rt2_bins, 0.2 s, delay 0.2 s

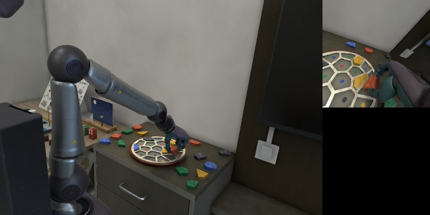R 483 -148 59, 11 9 -99, 86 -51 5, 33, tips 15 23 124, 24 72 125, 6 69 125, -10 42 56, -22 42 51. Base. Camera -351 -512 548, 84 44 -32, 48 -87 6

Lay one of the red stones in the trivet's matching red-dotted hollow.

0 129 128 126 128 128 128 207 128 128 128 128 128 128 128 128 128 128 128 128 128 128 128 128 128 128
